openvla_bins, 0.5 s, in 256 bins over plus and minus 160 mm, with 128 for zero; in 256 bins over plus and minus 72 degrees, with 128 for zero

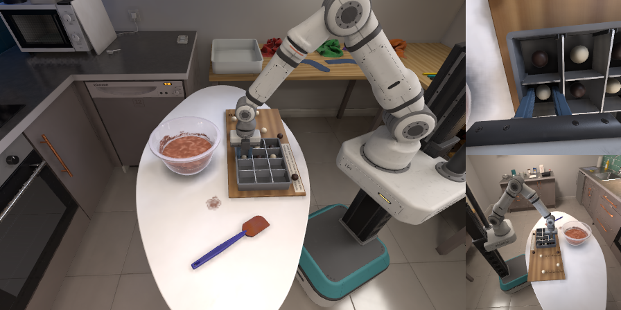R 45 7 939, 0 73 69, 100 -3 3, 31. Base. Camera 688, 1 -73 -69

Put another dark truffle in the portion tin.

123 84 114 128 128 128 81 128 128 128
